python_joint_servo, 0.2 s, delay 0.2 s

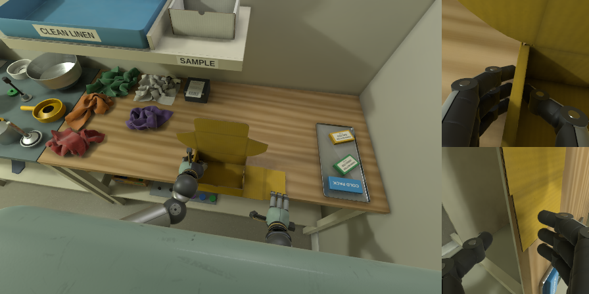R joints -20 25 -51 102 53 -30 17, 367 -172 12, 74 -11 -66, 66 -6 75, 54, tips 0 -37 145, 23 35 147, 0 35 146, -23 34 146. L joints -2 28 -53 100 42 -47 116, 487 175 44, 72 10 -69, 11 -99 -3, 4, tips 0 14 143, 23 -7 146, 0 -8 146, -23 -9 145. Torso joints 903. Base. Head 8 59. Camera 117 9 814, 51 8 -86, 15 -99 0
right.servo_j([-0.352, 0.435, -0.898, 1.783, 0.919, -0.520, 0.300])
right.gripper.move(0.054)
right.move_thumb(0.000, -0.037, 0.145)
right.move_index(0.023, 0.035, 0.147)
right.move_middle(0.000, 0.035, 0.146)
right.move_ring(-0.023, 0.034, 0.146)
left.servo_j([-0.039, 0.485, -0.921, 1.749, 0.738, -0.824, 2.023])
left.gripper.move(0.004)
left.move_thumb(0.000, 0.014, 0.143)
left.move_index(0.023, -0.007, 0.146)
left.move_middle(0.000, -0.008, 0.146)
left.move_ring(-0.023, -0.009, 0.145)
torso.move(0.903)
base.move(0.000, 0.000, 0.000)
head.move(0.147, 1.028)

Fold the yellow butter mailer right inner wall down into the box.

right.servo_j([-0.297, 0.424, -0.858, 1.774, 0.855, -0.577, 0.326])
right.move_index(0.023, 0.035, 0.146)
right.move_ring(-0.023, 0.035, 0.146)
left.servo_j([-0.041, 0.481, -0.917, 1.722, 0.715, -0.802, 2.045])
left.gripper.move(0.001)
left.move_thumb(0.000, 0.000, 0.137)
left.move_index(0.023, 0.001, 0.143)
left.move_middle(0.000, 0.003, 0.141)
left.move_ring(-0.023, 0.006, 0.138)
